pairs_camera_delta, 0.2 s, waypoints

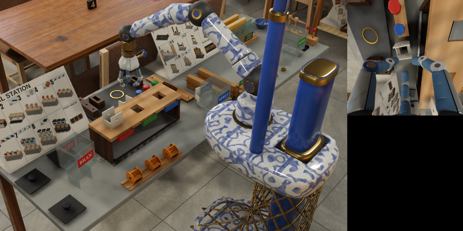R -197 -146 2046, -3 77 64, 24 63 -74, 32, tips 0 -24 147, 21 12 146, -20 12 147. Base. Camera 1342, 1 -79 -62

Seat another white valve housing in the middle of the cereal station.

position x=+5 y=+21 z=+55 rotation rx=-0.2 ry=-8.7 rz=-9.3 grip=-1 thumb thumb_x=+0 thumb_y=+0 thumb_z=+0 index index_x=+0 index_y=+0 index_z=+0 middle middle_x=+0 middle_y=+0 middle_z=+0 | base forward=+0 left=+0 turn_left=+0.0
